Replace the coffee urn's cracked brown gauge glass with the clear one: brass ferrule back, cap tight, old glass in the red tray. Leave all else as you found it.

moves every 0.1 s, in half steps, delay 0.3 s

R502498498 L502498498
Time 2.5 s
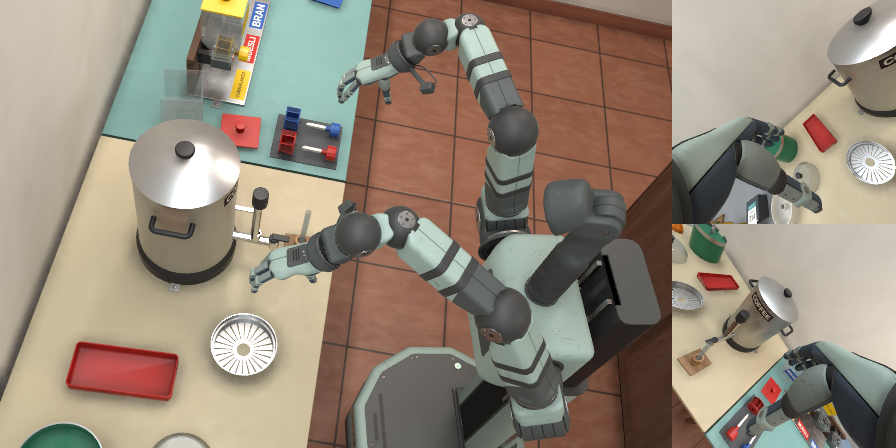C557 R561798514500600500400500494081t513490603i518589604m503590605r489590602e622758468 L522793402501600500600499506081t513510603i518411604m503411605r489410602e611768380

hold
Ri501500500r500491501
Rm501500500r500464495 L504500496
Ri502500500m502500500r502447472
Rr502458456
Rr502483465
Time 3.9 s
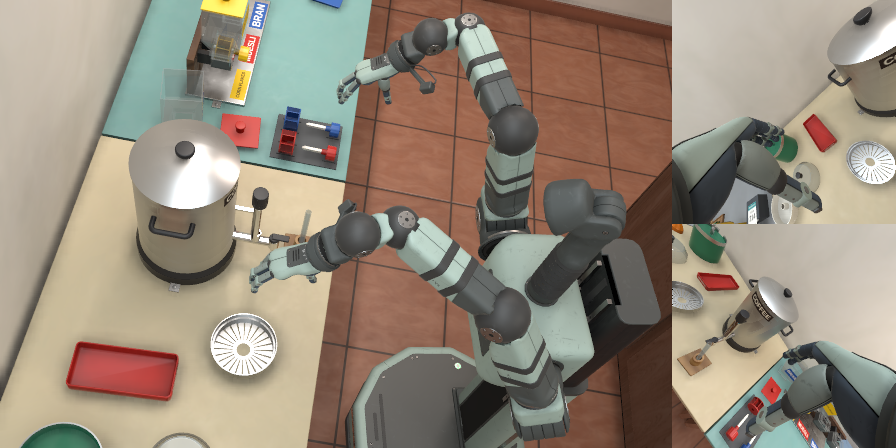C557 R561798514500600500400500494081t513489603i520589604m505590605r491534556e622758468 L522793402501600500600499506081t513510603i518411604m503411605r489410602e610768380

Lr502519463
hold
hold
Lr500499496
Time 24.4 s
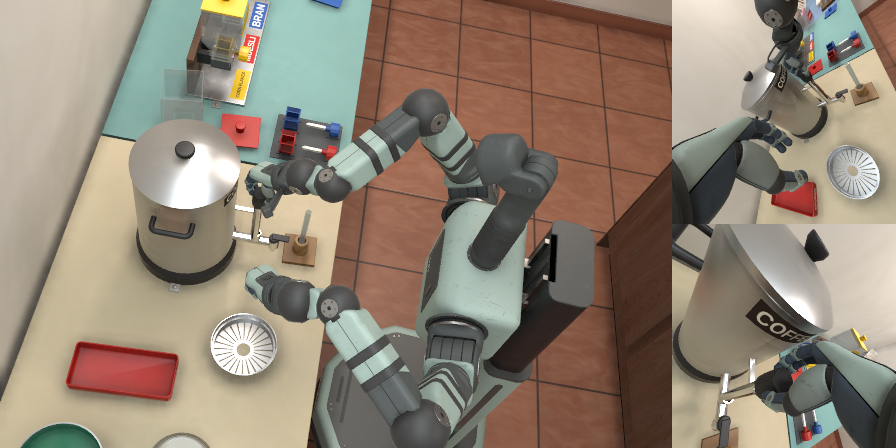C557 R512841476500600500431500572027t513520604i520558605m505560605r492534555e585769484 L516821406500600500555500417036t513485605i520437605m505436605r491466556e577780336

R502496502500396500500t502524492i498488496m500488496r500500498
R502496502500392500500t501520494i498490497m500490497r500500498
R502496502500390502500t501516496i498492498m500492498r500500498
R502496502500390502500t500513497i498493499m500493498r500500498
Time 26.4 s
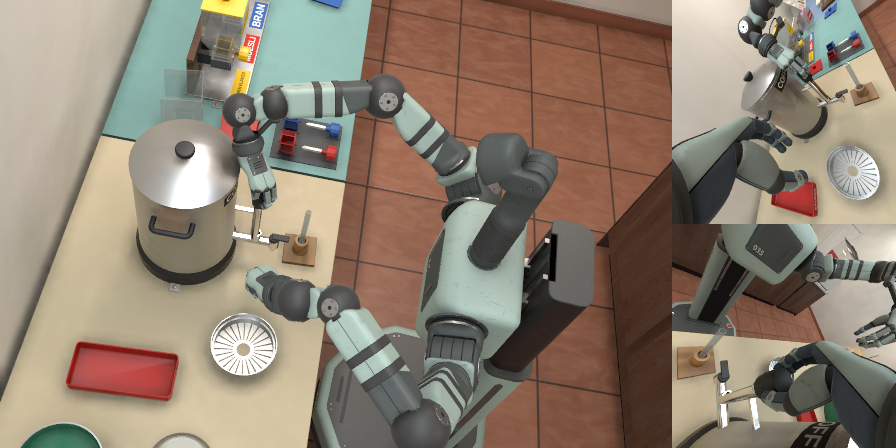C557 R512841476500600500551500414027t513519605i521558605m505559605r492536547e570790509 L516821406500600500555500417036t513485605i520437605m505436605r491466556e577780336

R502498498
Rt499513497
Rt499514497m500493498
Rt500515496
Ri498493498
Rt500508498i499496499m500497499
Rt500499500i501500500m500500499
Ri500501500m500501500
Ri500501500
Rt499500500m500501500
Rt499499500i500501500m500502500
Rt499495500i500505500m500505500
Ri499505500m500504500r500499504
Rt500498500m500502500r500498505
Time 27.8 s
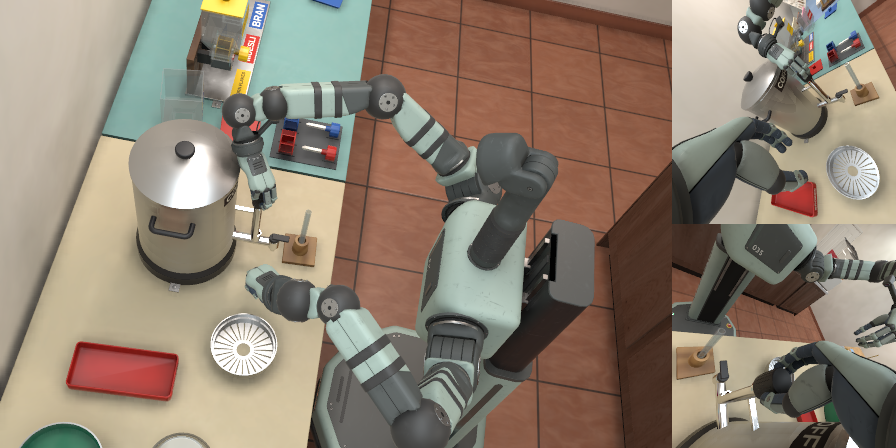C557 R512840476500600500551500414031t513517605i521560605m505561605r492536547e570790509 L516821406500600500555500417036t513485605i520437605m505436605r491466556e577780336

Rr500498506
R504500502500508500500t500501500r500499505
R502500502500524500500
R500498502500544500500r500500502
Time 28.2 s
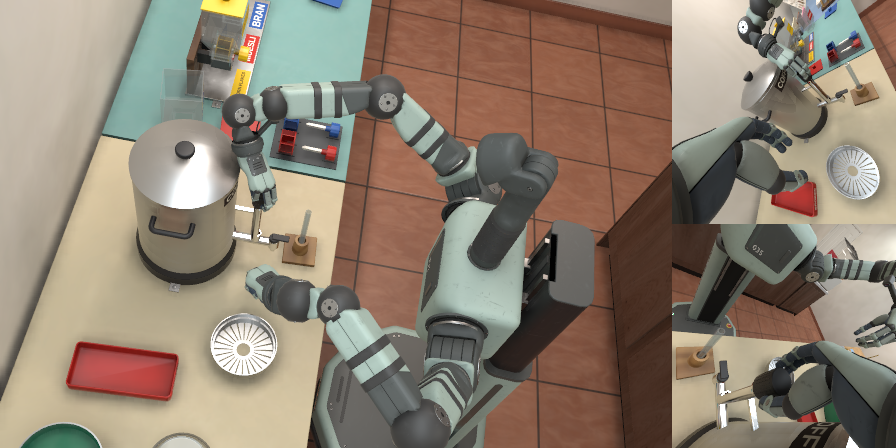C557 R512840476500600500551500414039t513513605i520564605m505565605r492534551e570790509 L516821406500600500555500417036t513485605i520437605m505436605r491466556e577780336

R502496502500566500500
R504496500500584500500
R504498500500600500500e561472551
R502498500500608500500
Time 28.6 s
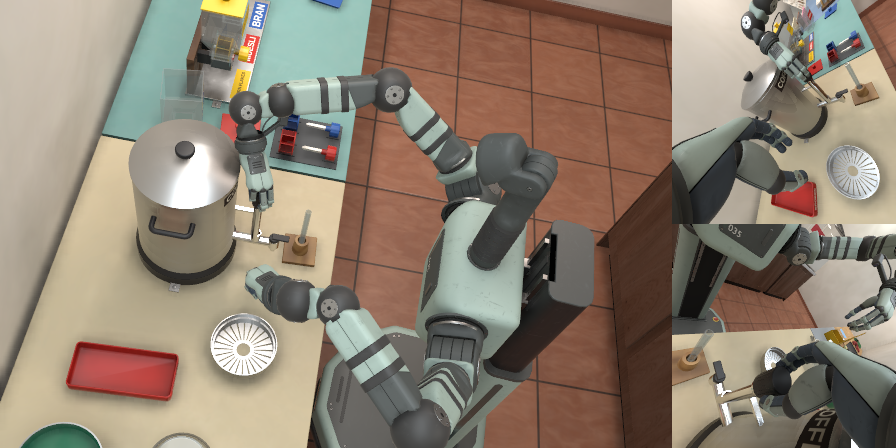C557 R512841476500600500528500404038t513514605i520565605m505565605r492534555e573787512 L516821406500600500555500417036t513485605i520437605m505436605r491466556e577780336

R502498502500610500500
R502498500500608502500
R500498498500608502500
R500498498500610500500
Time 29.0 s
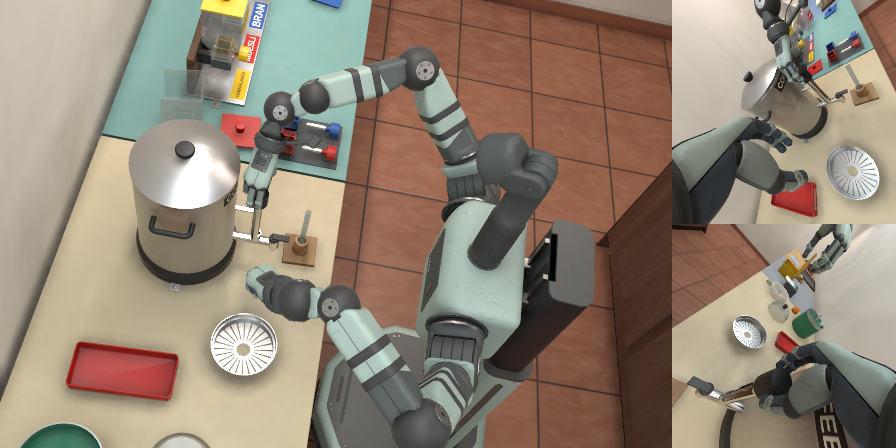C557 R512841476501600500454501411038t513514605i520565605m505565605r492534555e586781522 L516821406500600500555500417036t513485605i520437605m505436605r491466556e577780336

R500498498500610500500e495464434
R500498498500610500500
R500500498500610500500
R500498498500604500500
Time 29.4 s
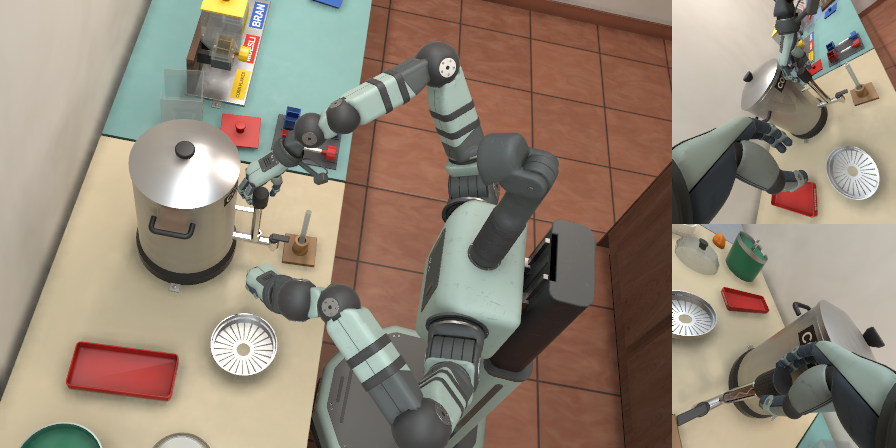C557 R512841476501600500404501474038t513514605i520565605m505565605r492534555e594773519 L516821406500600500555500417036t513485605i520437605m505436605r491466556e577780336

R502498498500594500500
R504500500500576500500t500504500i500496500m500496500
R504500502500556500500t500506500i500495500m500495500
R504500504500534500500i500495500m500495500
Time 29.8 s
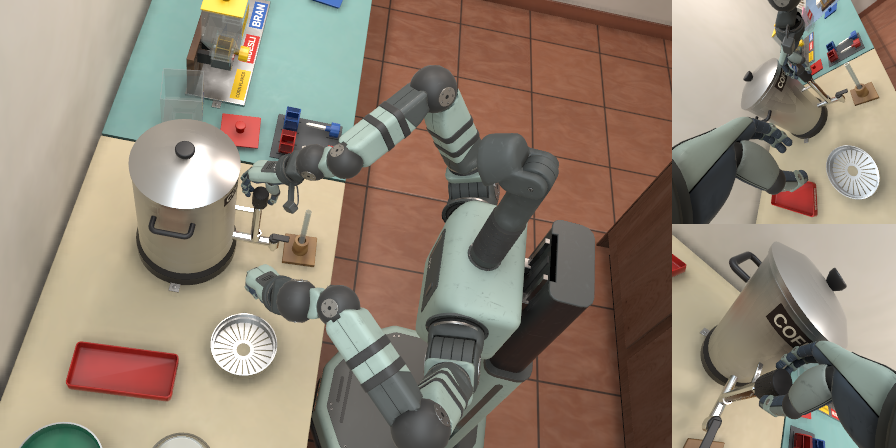C557 R512840475500600500413500550038t513514605i520565605m505565605r492534555e589768498 L516821406500600500555500417036t513485605i520437605m505436605r491466556e577780336

Rt500502500i500498500m500499500
R504500502500494500500t500508498i499496499m500496498r500500499
R504500500500476500500t501520493i499490497m500490496r500500498
R504498502500456500500t503530488i498484495m499484494r500500497
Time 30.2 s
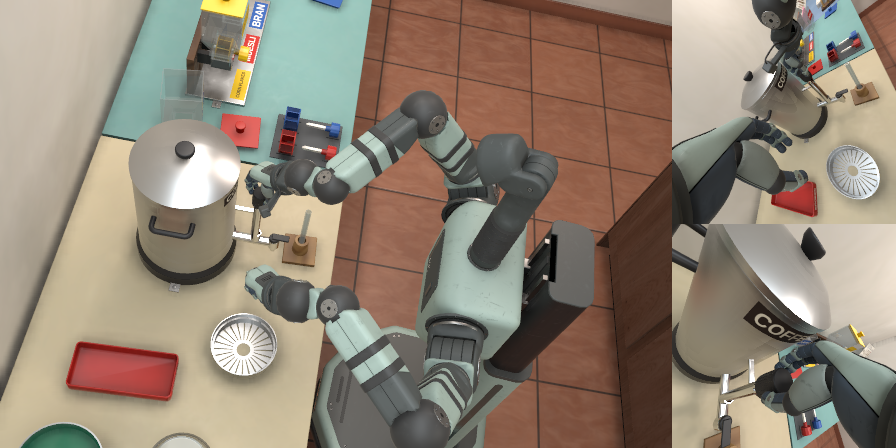C557 R512840476500600500437500578030t513519605i520560606m505562606r492534555e584770483 L516821406500600500555500417036t513485605i520437605m505436605r491466556e577780336

R502496502500434502500t501522493i499488497m500488496
R502496502498416502500r500500498e527496600
R502496502498400500500t501524492m500488496r500500498
R502498502500392500500t500517495i499492498m500492498r500500498
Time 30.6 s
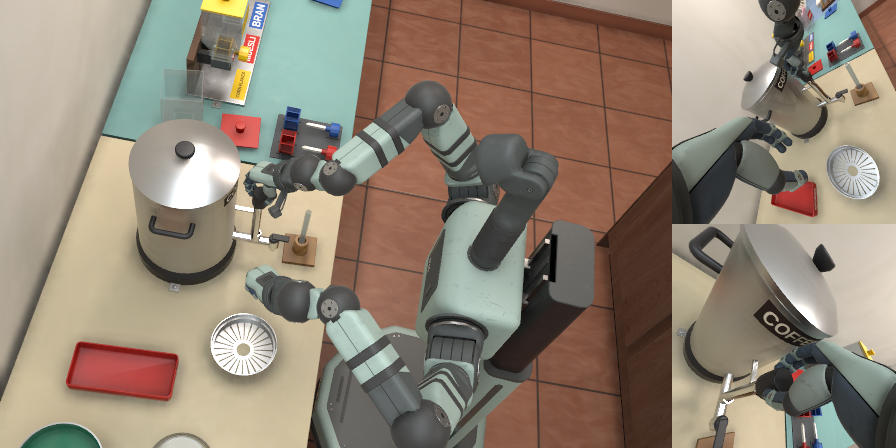C557 R512841475501600501420500560025t514521604i520559605m505560605r492534553e586769488 L516821406500600500555500417036t513485605i520437605m505436605r491466556e577780336

R502496502500390502500t500516495i499493498r500500498
R500496502500390502500r500500498
R500498502500390500500t500517495r500501498
R500498502500388500500t500518494r500501498
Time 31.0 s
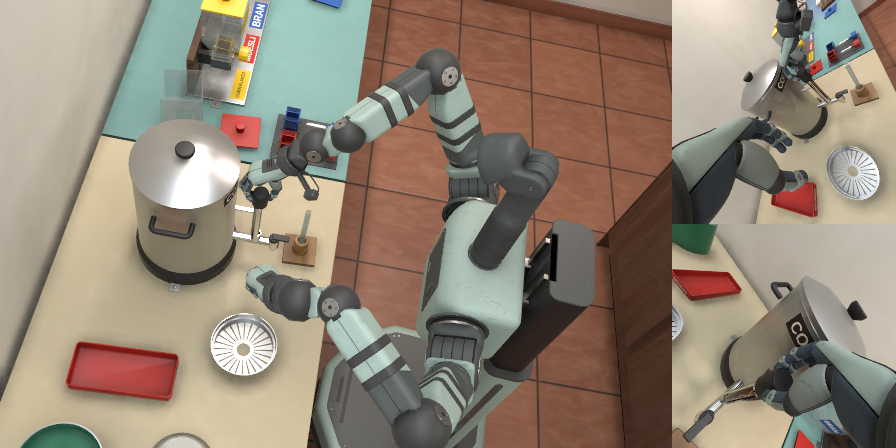C557 R512841475501600500401501489026t513520604i520558605m505560605r492534550e593770511 L516821406500600500555500417036t513485605i520437605m505436605r491466556e577780336

R498498502500388500500t500520494i498492498
R498498502500390500500t500521494m499492497r500501499
R498498500500390500500t500522493i498491498m499491497
R498498500500394500500t499522493r500501499
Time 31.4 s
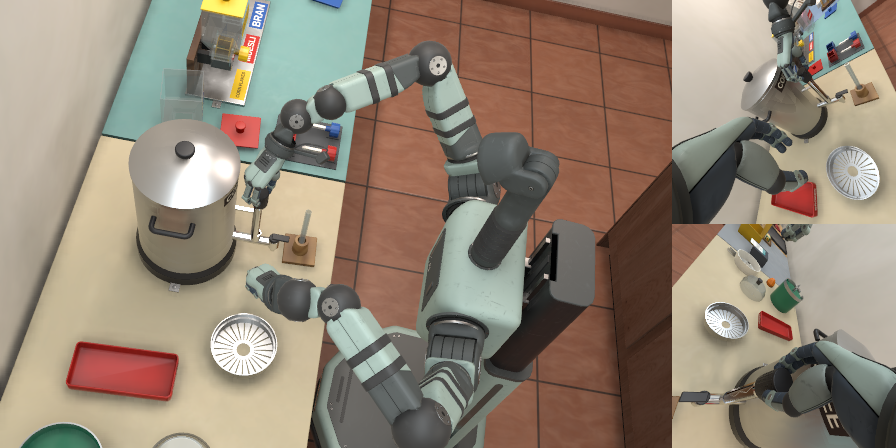C557 R512841476500600500441500419026t514520604i520558605m505560605r492535548e591777523 L516821406500600500555500417036t513485605i520437605m505436605r491466556e577780336

R498498500500406500500i499490497
R500498498500424500500t498511498i500495499m500495499
R500498498500444500500t500499500i500499500m500499500r500500501
R500498498502466500500i499500500m500501500
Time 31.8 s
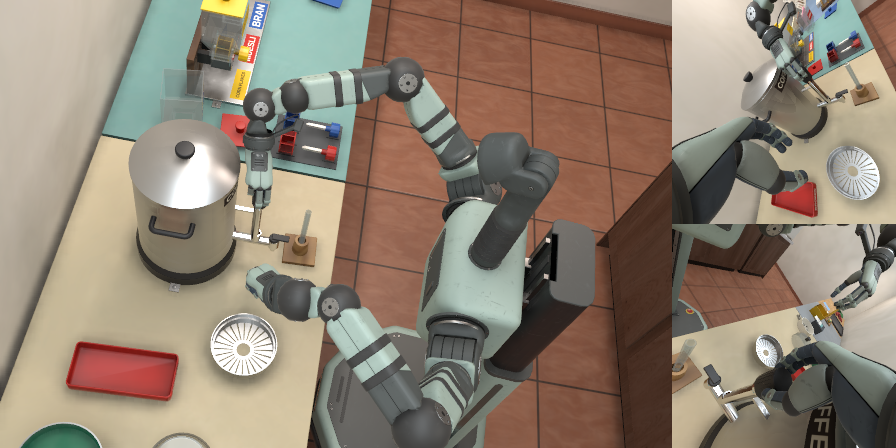C557 R512840476500600500517500401026t516521604i520559605m505559605r492536547e578784517 L516821406500600500555500417036t513485605i520437605m505436605r491466556e577780336

R502500498502486500500t499499500i499500500
R502500498500506498500t498499500i500500499
R502500500500524498500t498499500i500501500m500501500
R504498500500544498500t498496500i500504500m500504500
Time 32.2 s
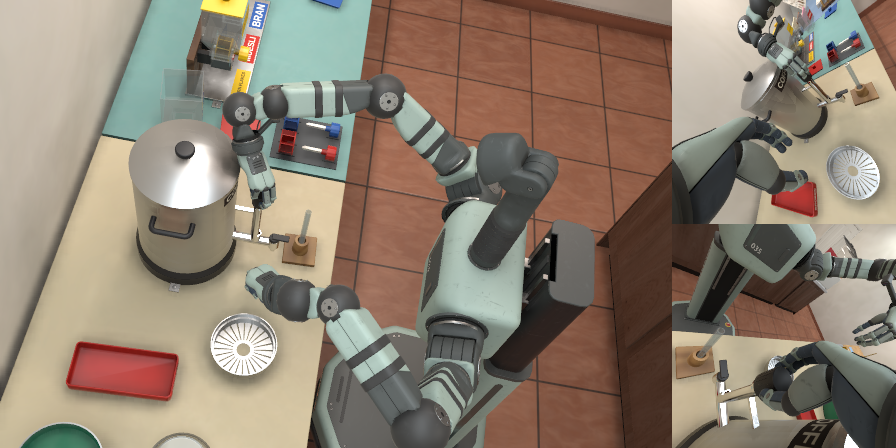C557 R512840476499600500551500414029t517519604i520561605m505561605r492536548e570790509 L516821406500600500555500417036t513485605i520437605m505436605r491466556e577780336

R504498500500566500500
R504498500500586500500i500502500m500502500r500499501
R504498500500600500500t499499500r500499504e559472551
R504496500500608500500t498499500r500498505
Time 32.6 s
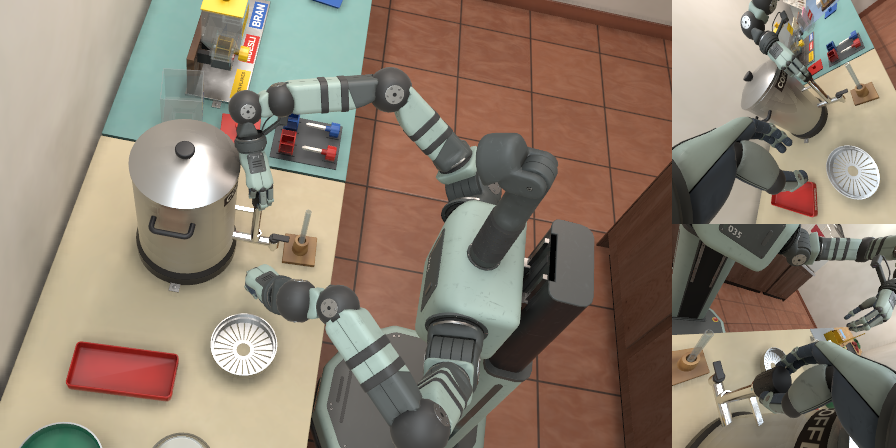C557 R512840476500600500528500404035t515516604i520563605m505563605r492536548e573787512 L516821406500600500555500417036t513485605i520437605m505436605r491466556e577780336

R502498500500610500500r500499505
R500498500500608500500t499500500m501500500r500499504
R500498498500608500500
R500498498500610500500e512466461
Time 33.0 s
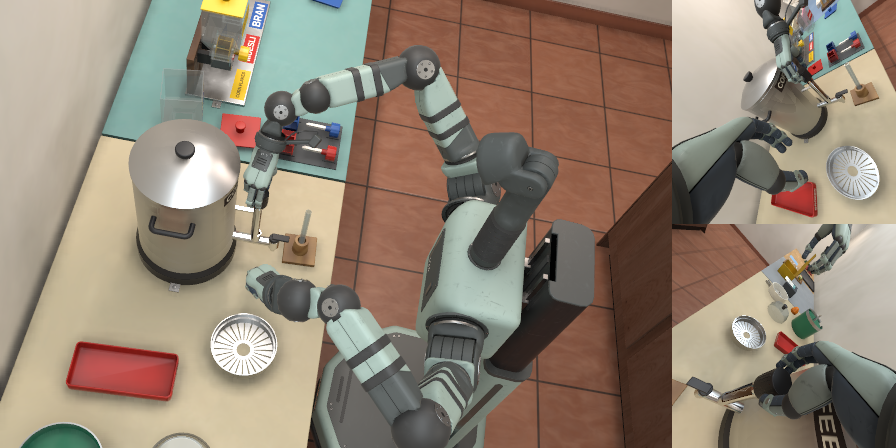C557 R512840476500600500454500411038t514514604i520564605m505564605r492534552e586781523 L516821406500600500555500417036t513485605i520437605m505436605r491466556e577780336

R500498498500610500500
R500498498500610500500
R502500498500610500500
R502500498500604500500
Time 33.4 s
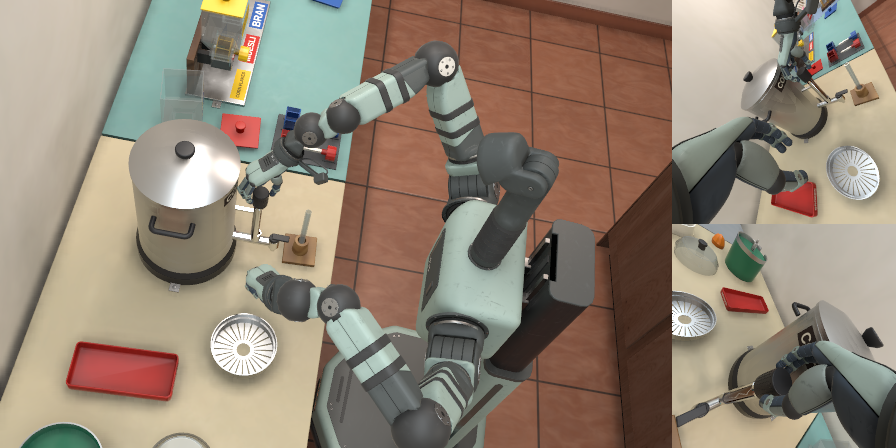C557 R512840476501600500404501473038t513514604i520564605m506564605r492533555e593773520 L516821406500600500555500417036t513485605i520437605m505436605r491466556e577780336

R500498500500594500500
R502500502500576500500t499504500i500497500m500496500
R504502502500554500500t499505500i500495500m500495500
R504500502500532500500t500505500i500495500m500495500
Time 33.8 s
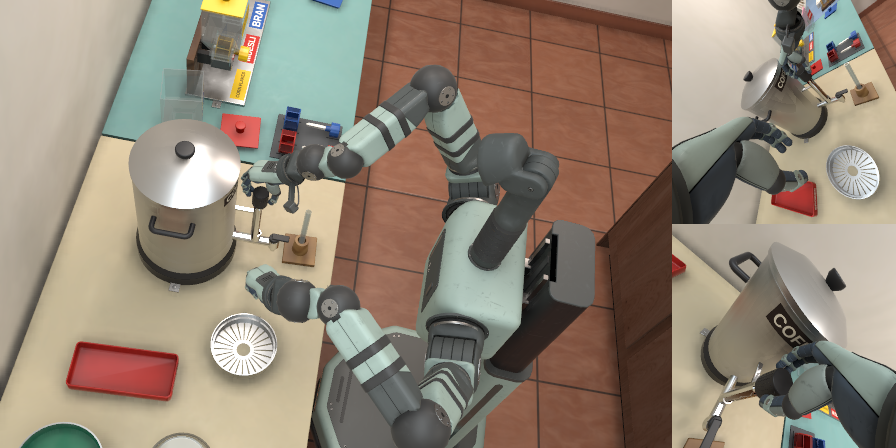C557 R512840475500600500414500550038t513514604i520564605m506564605r492533555e589768498 L516821406500600500555500417036t513485605i520437605m505436605r491466556e577780336

R504498502500514500500t500504500i500495500m499500500
R504500502500496500500t501509498i500497499m499495498
R504500500500476500500t502522493i499490497m499487495r500500498
R504498502500456500500t504533486i498484495m499482493e513492553
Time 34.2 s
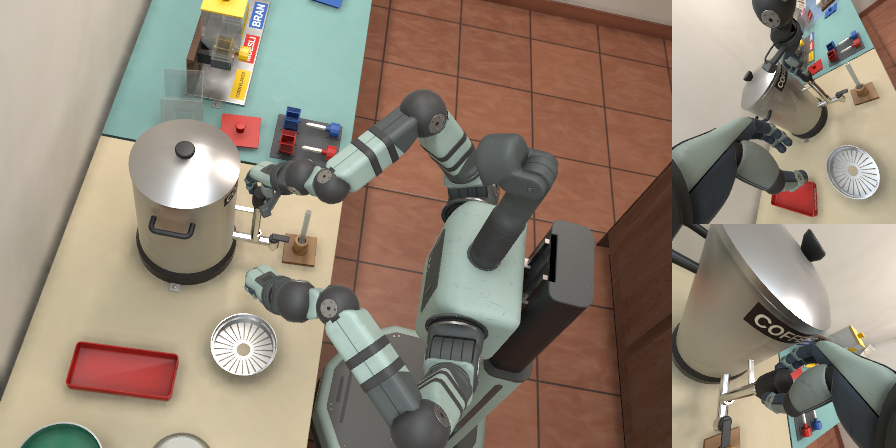C557 R512840475500600500437500577030t512518605i520560605m506562606r492533555e584770484 L516821406500600500555500417036t513485605i520437605m505436605r491466556e577780336

R504496502500434500500t503531487r500500497
R502496504500414500500t502531487i498483495m500481493
R502496502498400502500t500529488i498484495m501483494r500500498
R502496502498394502500t499526490i499487496m501486495r500500498
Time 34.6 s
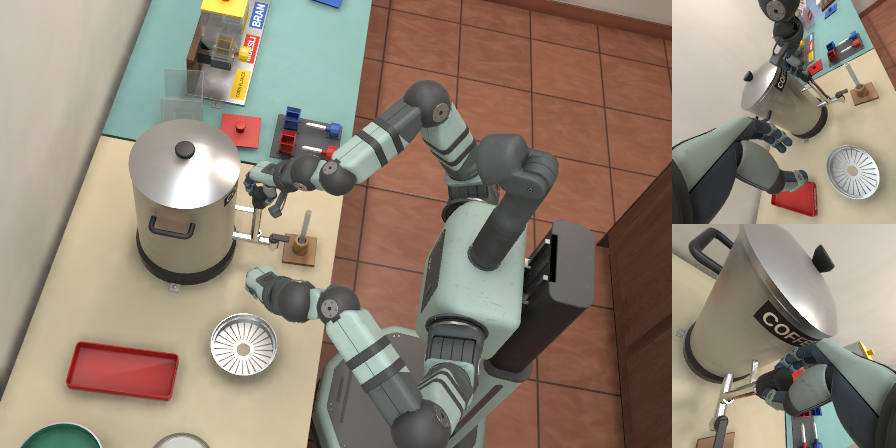C557 R512840475501600500420500560025t514522604i520559605m504560605r492534553e586769489 L516821406500600500555500417036t513485605i520437605m505436605r491466556e577780336

R502496502500390500500t498521493i499490498m500489497r500500498
R500498502500390500500t497517495i500493498m500491497r500500498
R500498502500390502500t497513497i499495499m500493498r500501498
R500498504500390502500t497511497i500497499m500494498
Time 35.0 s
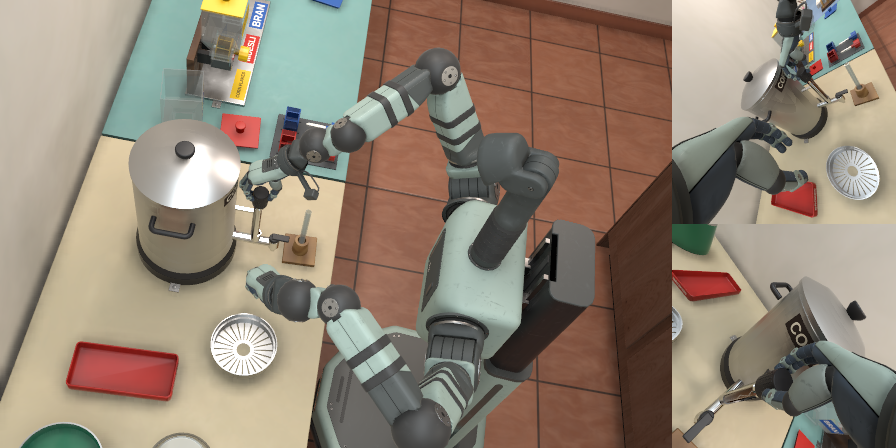C557 R512840475501600500401501489025t514521604i520558605m505560605r492534551e593770511 L516821406500600500555500417036t513485605i520437605m505436605r491466556e577780336

R498498504500388500500t497510498m500495499r500501499
R498498502500388500500r500501499
R498498502500390500500t497516496i499494499m500492498
R498498502500396500500t498519494i499493498m500491496r500501499
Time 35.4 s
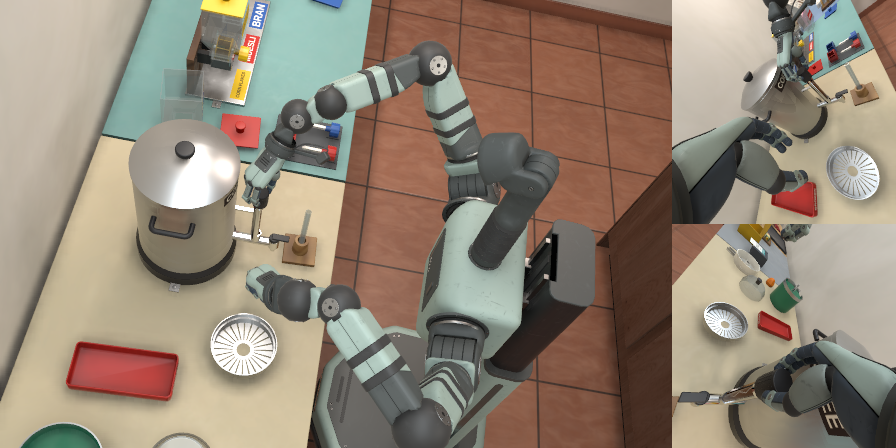C557 R512840476500600501441500419027t514519604i520558605m505560605r492534548e591777523 L516821406500600500555500417036t513485605i520437605m505436605r491466556e577780336

R498500500500406500500t498520494i499491498m500489496
R500500498500424500500t498510498i499495499m500494498
R500498498500446500500t500499500i499500500m499500500r500499500
R500500498500468500500t500499500i500501500
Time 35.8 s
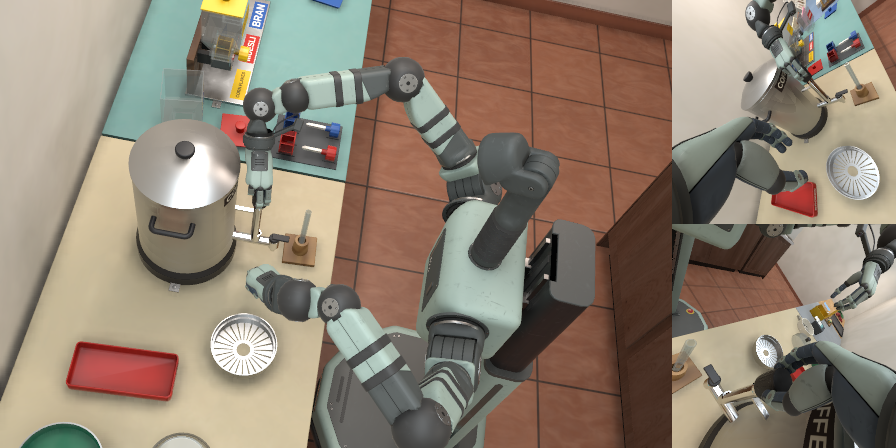C557 R512840476500600500517500401026t514520604i520558605m506560605r492536547e578784517 L516821406500600500555500417036t513485605i520437605m505436605r491466556e577780336

R500500498502486498500t499499500m500501500
R502500498502496498500t499499500i500501500
Rt499499500m500501500
Rt499495500i500504500m500505500r500500501
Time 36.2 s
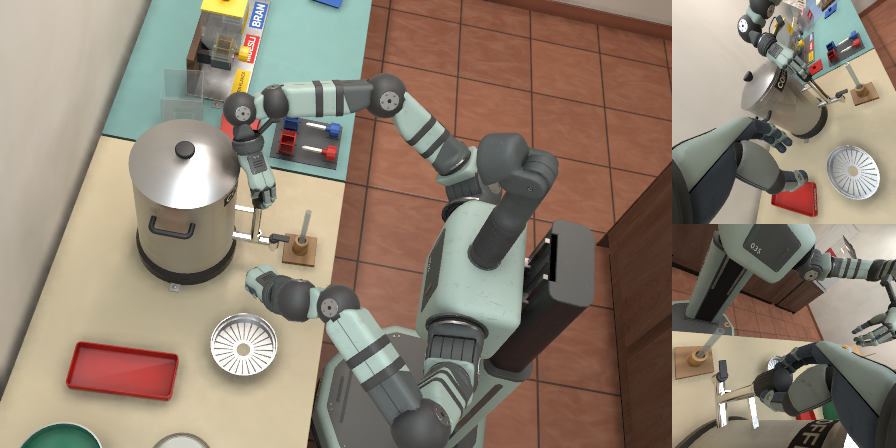C557 R512840476499600499550500414030t515518605i521560605m505561606r492535547e570789509 L516821406500600500555500417036t513485605i520437605m505436605r491466556e577780336

R504498500t498495500i500504500m500504500r500499504
Rt498497500m500502500r500499505
R504498502500504500500i499501500r500499505
R502498502500516500500r500500504
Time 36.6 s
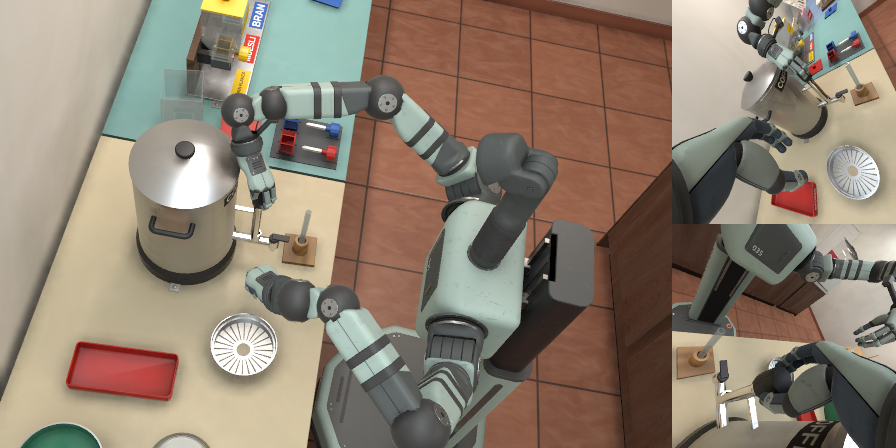C557 R512840476500600500551500414036t514515605i521563605m505564606r492535548e570790508 L516821406500600500555500417036t513485605i520437605m505436605r491466556e577780336

R502498500500532500500t500501500r500500503
R504500500500556500500
R504498502500576500500
R504496502500592500500e557474553
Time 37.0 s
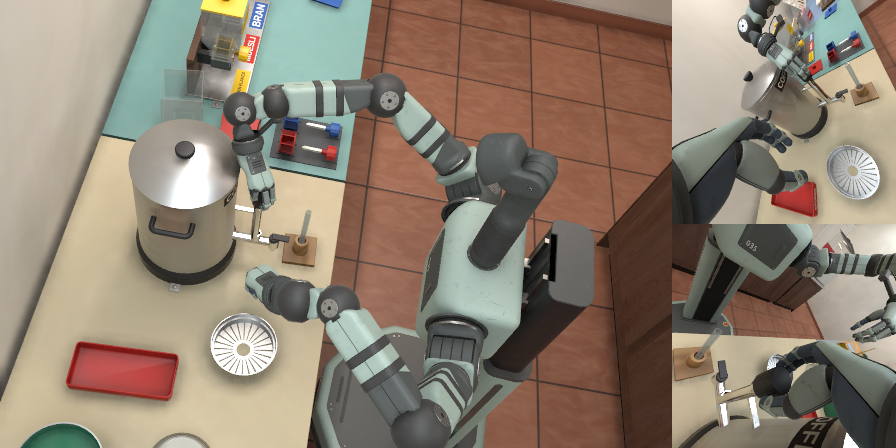C557 R512840476500600500543500410039t513513605i520565605m505565606r492534554e571789509 L516821406500600500555500417036t513485605i520437605m505436605r491466556e577780336

R504498500500604500500
R502498500500610500500
R502498500500610502500
R502498498500608502500
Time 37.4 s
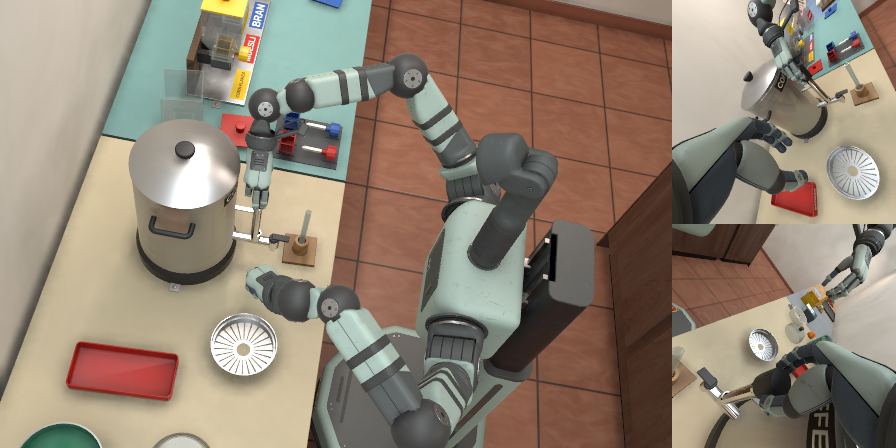C557 R512840476501600500484500401038t513514605i520565605m505565606r492534555e581783519 L516821406500600500555500417036t513485605i520437605m505436605r491466556e577780336

R500498498500610500500
R500498498500610500500
R500498498500610500500
R500498498500610500500e475472403
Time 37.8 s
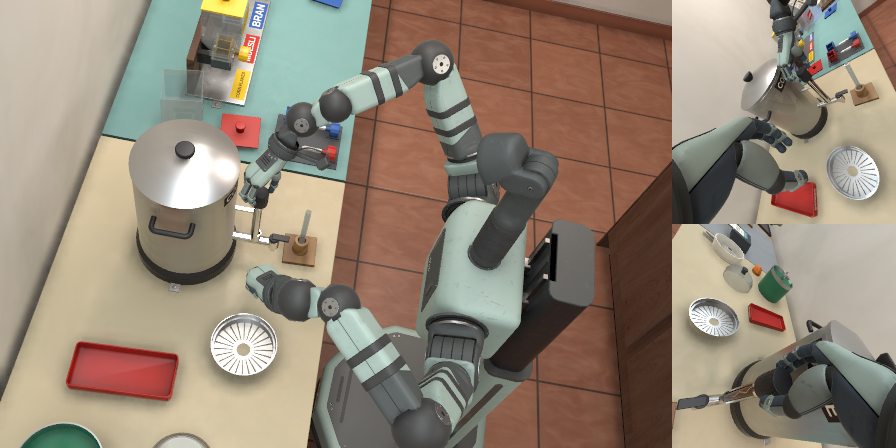C557 R512840476500600500416500445038t513514605i520565605m505565606r492534555e592777524 L516821406500600500555500417036t513485605i520437605m505436605r491466556e577780336

R500500498500608500500
R500500500500600500500
R502500500500586500500t500502500i500499500m500497500
R504500500500564500500t500505500i500495500m500494500
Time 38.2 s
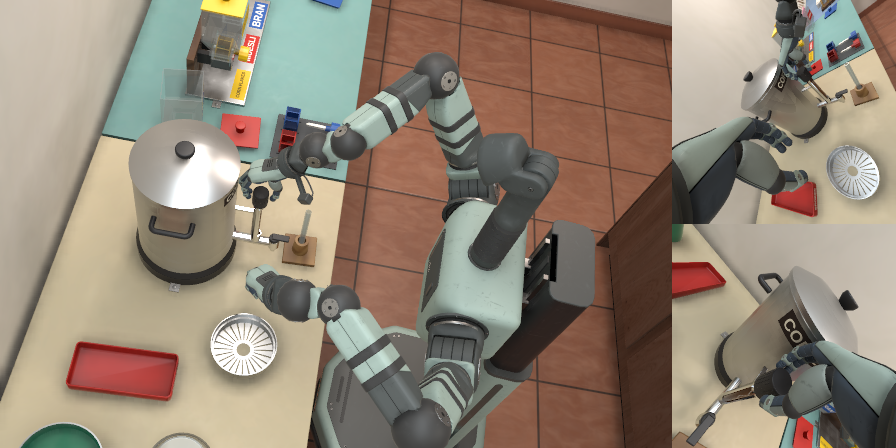C557 R512840476500600500403500525038t513514605i520565605m505565606r492534555e591769508 L516821406500600500555500417036t513485605i520437605m505436605r491466556e577780336

R504500502500544500500t500505500m500494500
R504500502500522500500t500505500i500495500m500499499
R504500502500504500500t500503499i500499500m500497499
R504500502500486500500t501516495i499493498m499490496r500500499
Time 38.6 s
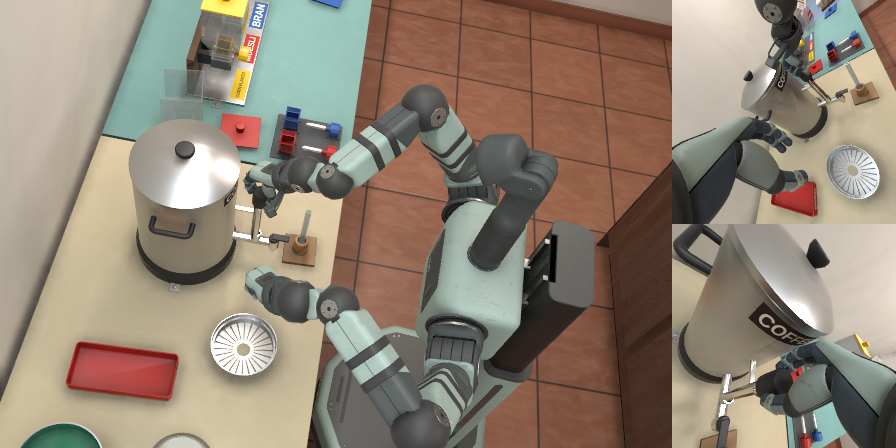C557 R512840475500600500432500574033t513517605i520562605m506563606r492534555e585770487 L516821406500600500555500417036t513485605i520437605m505436605r491466556e577780336

R504498502500468500500t502525492i499488497m499485495r500500497
R504498502500444500500t502523492
R504496504500424502500t501523492i499488497m500485495r500500498
R504496504498406502500t501526491i498488497m500485495r500500498
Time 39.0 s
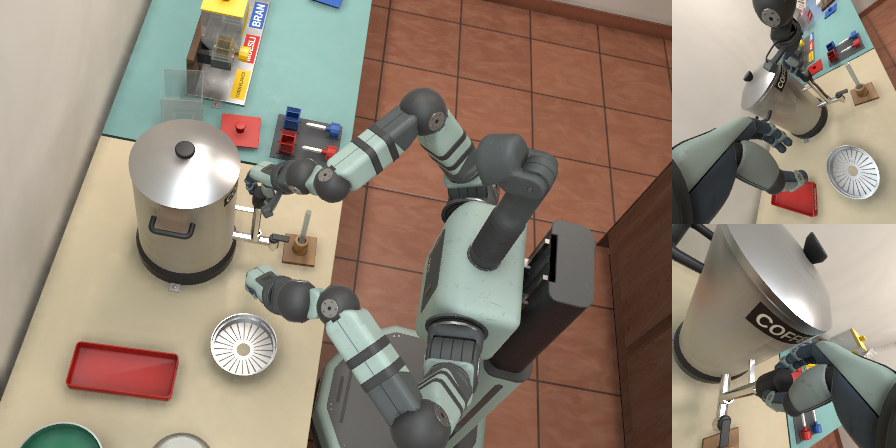C557 R512840475500600500431500573027t514521604i520559605m505561605r492534555e584770485 L516821406500600500555500417036t513485605i520437605m505436605r491466556e577780336

R502496504498396500500t500527490i498487497m500484495r500500498
R502496504500390500500r500500498
R502498504500390502500t500524492i499490497m500487496r500500498
R500498504500390502500t499519494i499493498m500490496r500500498
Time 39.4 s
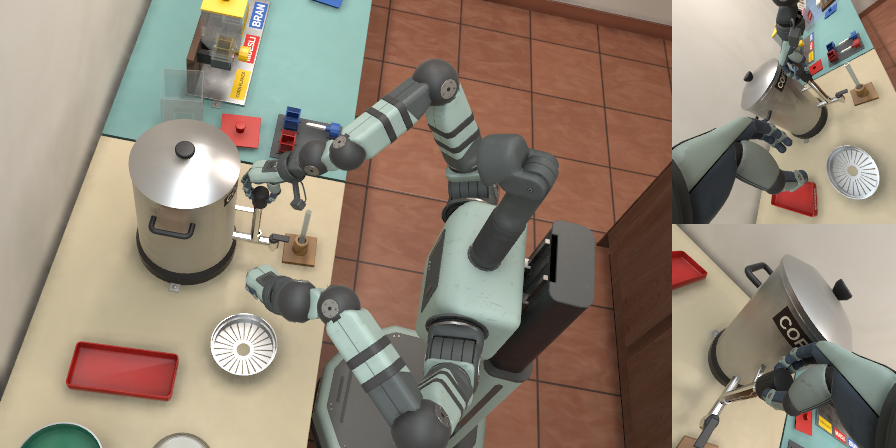C557 R512840475501600500402501520025t514521604i520558605m505560605r492534551e590768502 L516821406500600500555500417036t513485605i520437605m505436605r491466556e577780336

R500498504500390500500t498515496i499495498m500492497r500501498
R498498502498388500500t497511497i499497499m500494498
R498498502498388502500t497510497r500501499
R498498502500388502500r500501499
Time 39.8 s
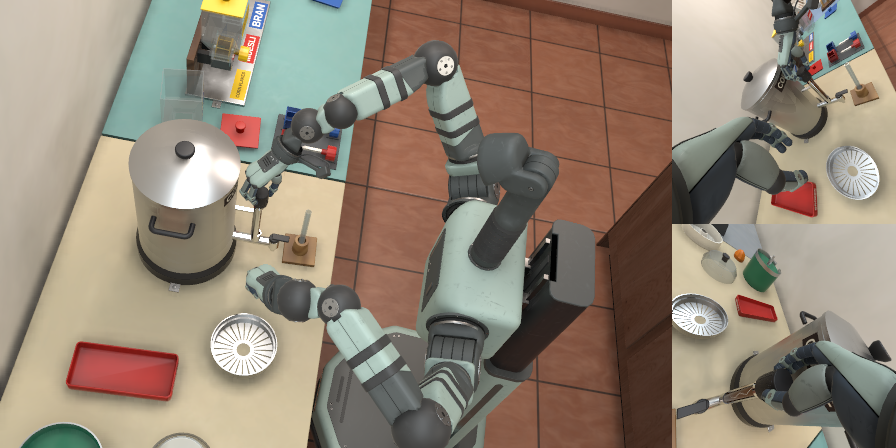C557 R512840476500600501419501441026t514520604i520558605m505560606r492534549e593775521 L516821406500600500555500417036t513485605i520437605m505436605r491466556e577780336

R498498502500392500500t498517496i499494499m500492498
R498498500500400500500t499524493i499490498m500488496
R498498500500412502500t499520495i499492498m500490497
R500498498500434500500t499506499i499497499m500497499
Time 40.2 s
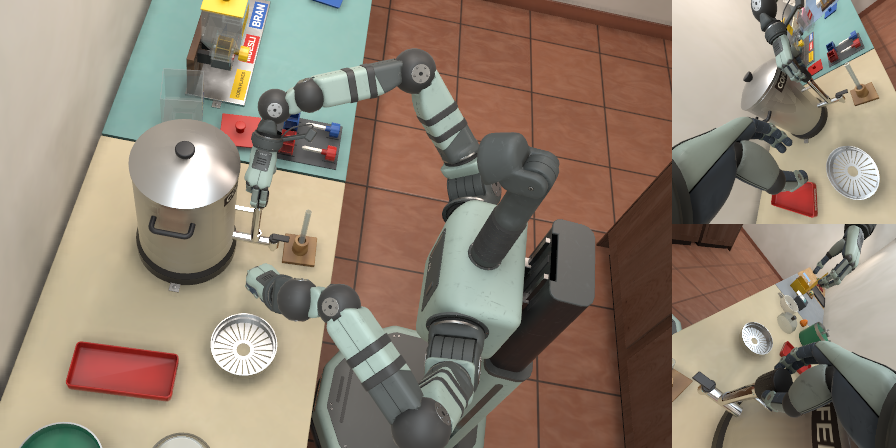C557 R512840476500600500489500401027t514519604i520559605m505560605r492535547e584781521 L516821406500600500555500417036t513485605i520437605m505436605r491466556e577780336

R500500498502456500500t500499500i499500500m500501500
R500500498502478500500t499498500i500501500
Rm500501500
R502500500500514500500t499499500i500501500m500501500
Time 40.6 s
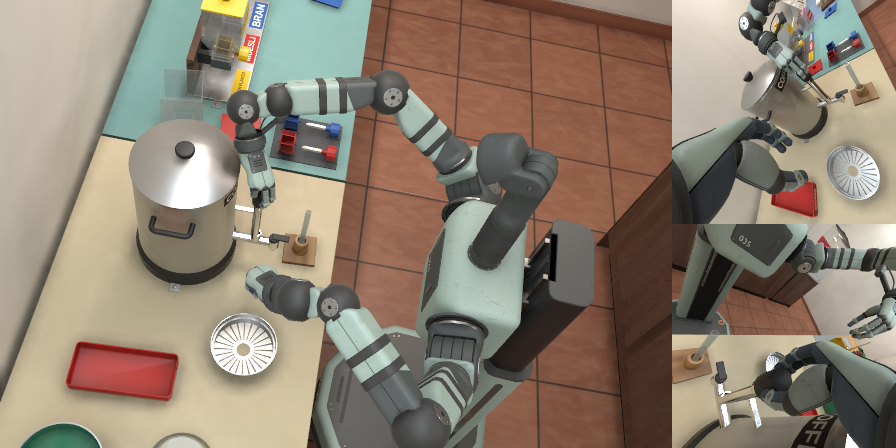C557 R512840476500600500545500411028t515519605i520559605m505560606r492536547e572788511 L516821406500600500555500417036t513485605i520437605m505436605r491466556e577780336

R502498500500534500500t499497500i500503500m500503500
R504498502500556500500t499496500i500503500m500504500
R504498502500576500500t500497500m500503500
R504496500498592500500t499499500r500499504
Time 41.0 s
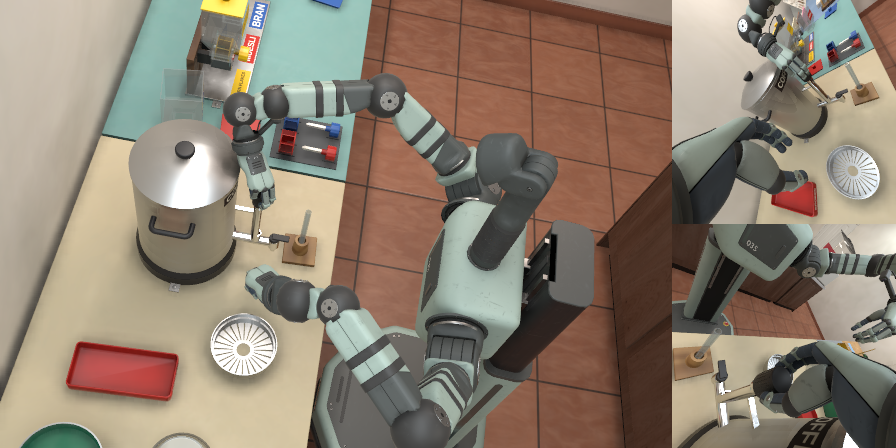C557 R511840476500600500543500410032t515517605i520561605m505561606r492536547e571789509 L516821406500600500555500417036t513485605i520437605m505436605r491466556e577780336

R504496500498602500500r500498505
R502498500500606500500r500498505
R502498500500606500500t499500500r500500504e549474519
R502498498500608500500r500500503
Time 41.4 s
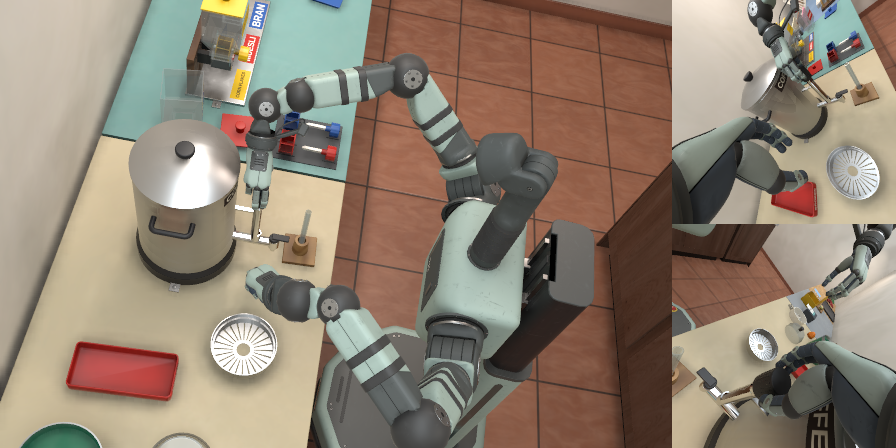C557 R512840476500600500484500401038t514514605i520564605m505565606r492535549e581782518 L516821406500600500555500417036t513485605i520437605m505436605r491466556e577780336

R500498498500608500500
R500498498500608500500i500501500r500500501
R500498498500606500500r500500501
R500500498500598500500
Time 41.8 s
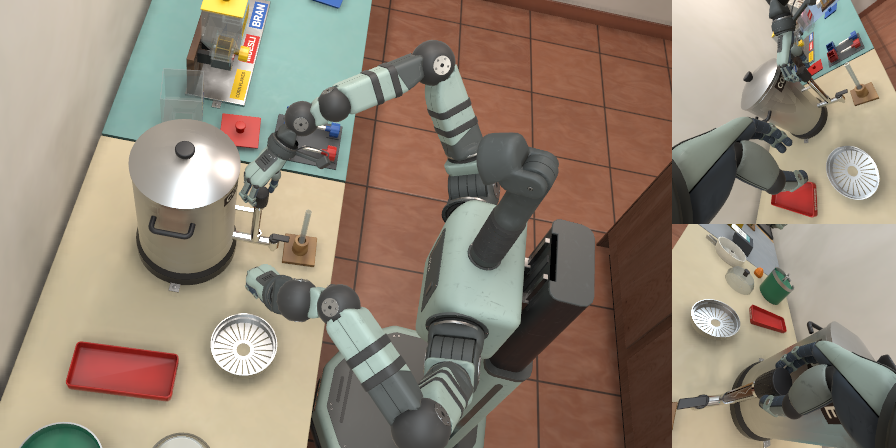C557 R512840476501600500418501443038t513514605i520564605m505565606r492534554e593776523 L516821406500600500555500417036t513485605i520437605m505436605r491466556e577780336

R502500498500584500500t500502500i500498500m500497499
R502498500500564500500t500505500i499495500m500494499e477494435
R502498502500544502500t500505500
R502500504500524500500t500505500i500495500m500495500
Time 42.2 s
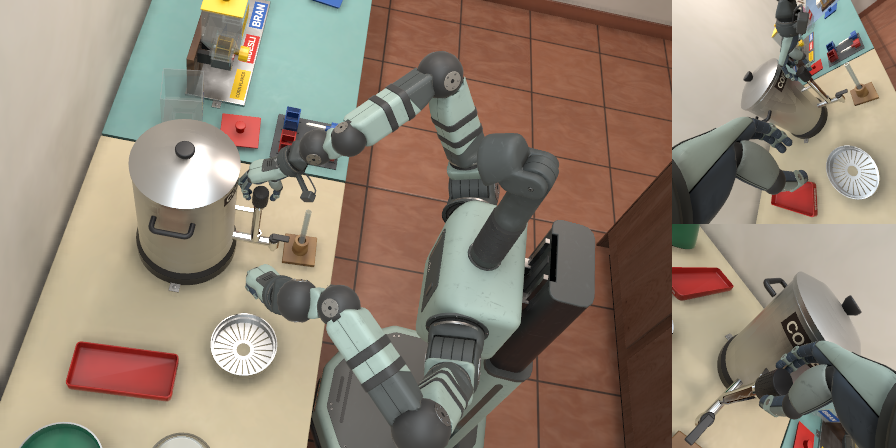C557 R512840475501600500401501516038t513514605i520565605m505565606r492534555e593768508 L516821406500600500555500417036t513485605i520437605m505436605r491466556e577780336

R504500502500504500500i500499500m500499500
R504498502500484500500t501517495i499493498m500493497r500500498
R504498502500466500500t503529489i498487496m500486494
R502498502500444500500t503530488i498485496m500485494r500500497
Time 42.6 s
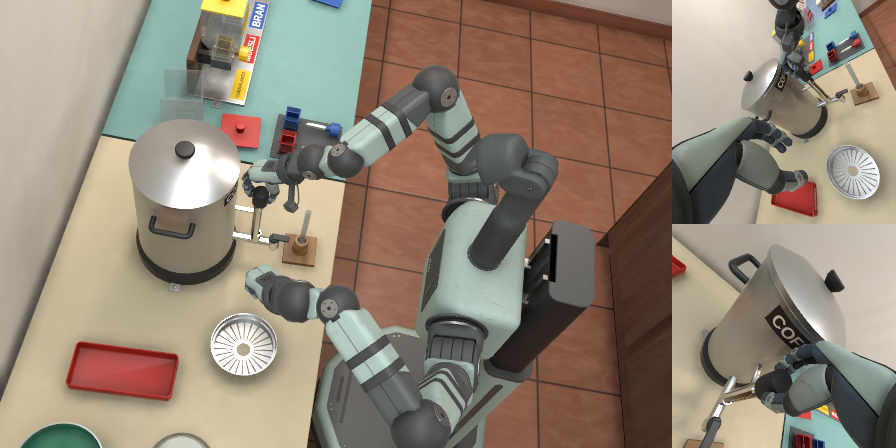C557 R512840476500600500409500543029t513518605i520559605m505560605r492534555e590767497 L516821406500600500555500417036t513485605i520437605m505436605r491466556e577780336

R502496504500426500500t501527490i499486496
R502496504500410500500t500521493i499489497m500488496r500500498
R500496504500398502500i499489497r500500498
R500494504498392502500t499520494i499490498m499489497r500500498
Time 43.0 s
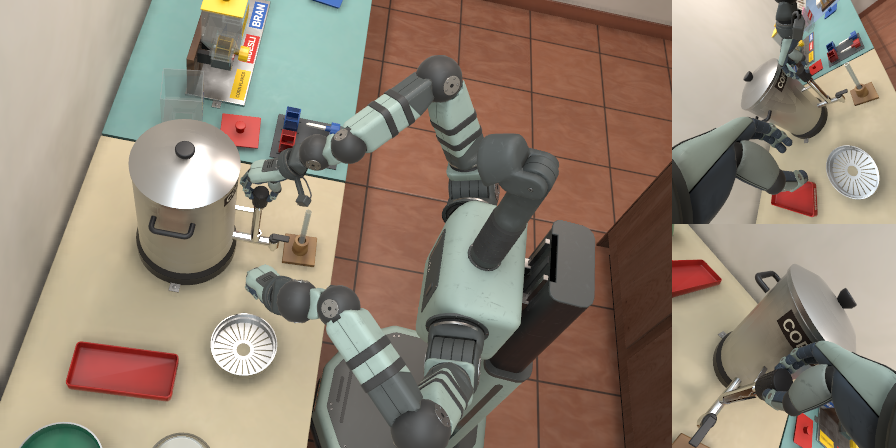C557 R512840475501600500401501511025t514521604i519558605m505560605r492534553e592767505 L516821406500600500555500417036t513485605i520437605m505436605r491466556e577780336

R500494502498390502500t499519494i499492498m499491497r500500498
R500494502500390502500t498516496i499493499m499492498r500500498
R498494502500392502500t498514496i499495498m500494498r500501498
R498494502500390500500t497512497
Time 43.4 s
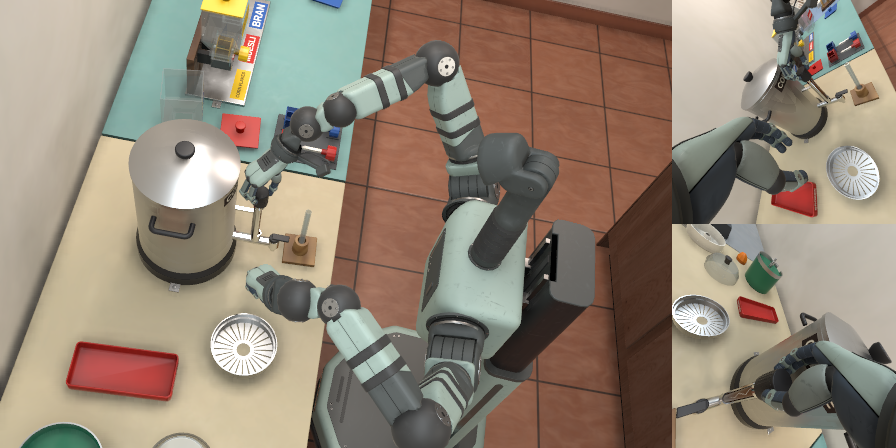C557 R512840476501600500420501439026t514520604i520558605m505559605r492534550e594774521 L516821406500600500555500417036t513485605i520437605m505436605r491466556e577780336

R498494502500392500500t497511498i500496499m500495499r500501499
R500494500500402500500t497513497i500494499m500493498r500501499
R502498500500414500500t499519494i499491498m500490496
R502498500500434500500r500501499
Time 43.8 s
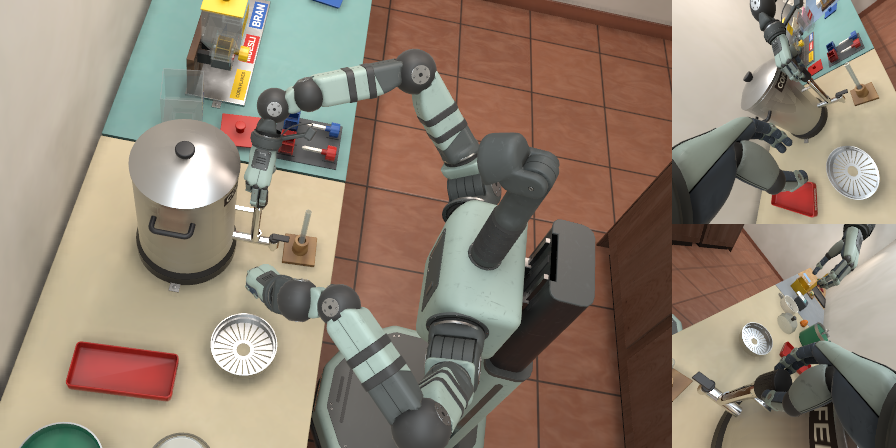C557 R512839476500600500490500401027t513520604i520558605m505560605r492535548e584781520 L516821406500600500555500417036t513485605i520437605m505436605r491466556e577780336

R502498498500456500500t500519495m500489497
R502498498500476500500
hold
hold
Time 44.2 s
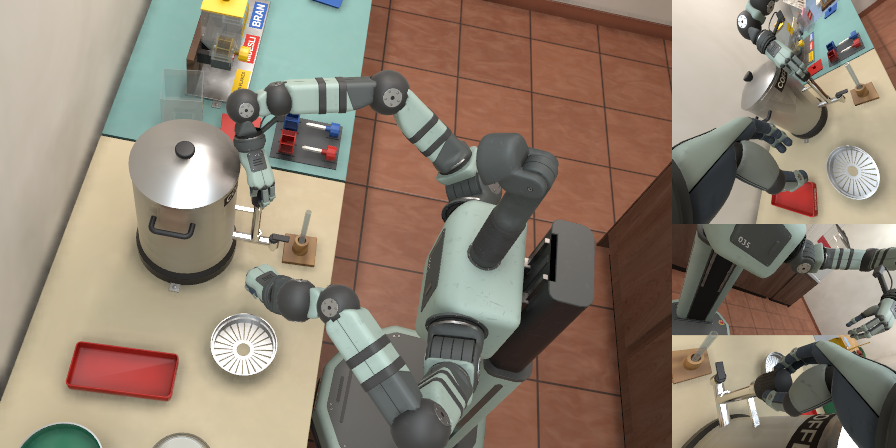C557 R512839476500600500545500411026t513520604i520558605m505560605r492536547e572788511 L516821406500600500555500417036t513485605i520437605m505436605r491466556e577780336

R506482502t499515496i499493499m499491497
R506462504t499514497 L502500504
R506444502t499509498i499496499m500494498 L501500518500502500500e483502511
R506436502500502500500t500508498i500497499 L502502536e471502521
